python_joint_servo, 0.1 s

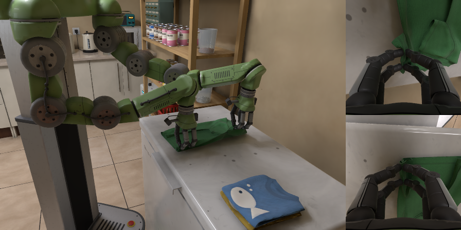R joints -34 -6 71 44 125 139 29, 458 54 28, 2 -2 -100, -66 75 -2, 0, tips 19 -10 144, 18 6 143, -18 8 143, -18 -8 143. L joints -2 54 9 43 119 145 63, 665 195 78, -10 6 -99, -50 86 10, 0, tips 19 9 144, 18 -7 143, -18 -8 144, -18 7 143. Torso joints 686. Base. Camera 631 -796 560, -23 88 -42, 96 26 1
right.servo_j([-0.600, -0.102, 1.234, 0.769, 2.183, 2.433, 0.503])
right.gripper.move(0.000)
right.move_thumb(0.019, -0.010, 0.144)
right.move_index(0.018, 0.006, 0.143)
right.move_middle(-0.018, 0.008, 0.143)
right.move_ring(-0.018, -0.008, 0.143)
left.servo_j([-0.031, 0.949, 0.156, 0.744, 2.074, 2.531, 1.105])
left.gripper.move(0.000)
left.move_thumb(0.019, 0.009, 0.144)
left.move_index(0.018, -0.007, 0.143)
left.move_middle(-0.018, -0.008, 0.144)
left.move_ring(-0.018, 0.007, 0.143)
torso.move(0.686)
base.move(0.000, 0.000, 0.000)

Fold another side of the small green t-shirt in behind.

right.servo_j([-0.599, -0.099, 1.232, 0.767, 2.185, 2.431, 0.503])
right.move_thumb(0.019, 0.011, 0.133)
right.move_index(0.018, -0.022, 0.126)
right.move_middle(-0.018, -0.021, 0.126)
right.move_ring(-0.018, 0.021, 0.126)
left.servo_j([-0.029, 0.956, 0.151, 0.734, 2.074, 2.528, 1.104])
left.move_thumb(0.019, -0.012, 0.132)
left.move_index(0.018, 0.021, 0.126)
left.move_middle(-0.018, 0.021, 0.126)
left.move_ring(-0.018, -0.021, 0.126)
